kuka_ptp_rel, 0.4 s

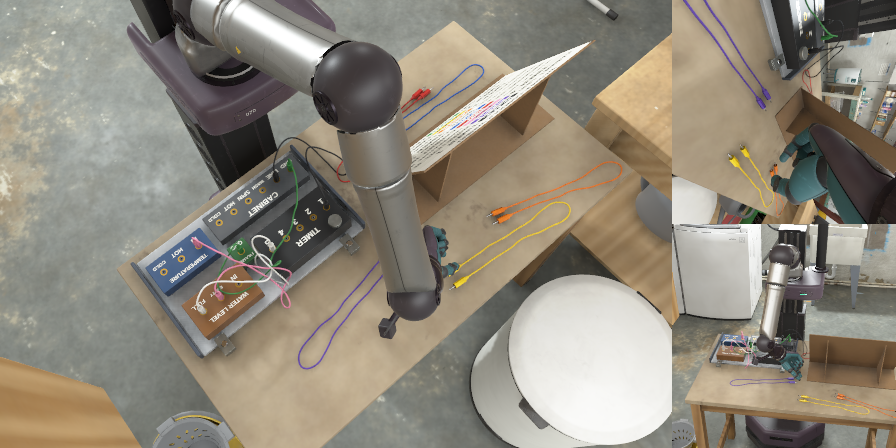R joints -2 69 -7 83 48 65 128, 514 110 103, 31 66 -69, -94 11 -31, 11, tips 15 29 124, 15 65 125, 6 43 74, -10 40 66, -21 39 59. Torso joints 866. Base. Camera 696 -234 1149, -33 21 -92, 63 77 -5

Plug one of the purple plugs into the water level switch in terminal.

PTP_REL {A1 -2.76, A2 3.63, A3 -3.56, A4 -4.56, A5 -9.65, A6 11.55, A7 4.11}
GRIP(10.9)
